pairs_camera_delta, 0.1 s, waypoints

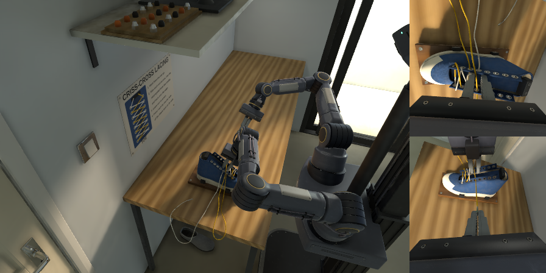R 183 -33 1321, -47 88 7, -88 -47 -6, 2. L 99 139 1235, -34 62 71, -87 -49 1, 13. Base. Camera 1047, 0 -76 -65

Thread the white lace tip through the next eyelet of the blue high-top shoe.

R: position x=+43 y=-96 z=+12 rotation rx=+10.7 ry=+11.3 rz=-6.5 grip=+1 | L: position x=+0 y=+0 z=+0 | base forward=+0 left=+0 turn_left=+0.0
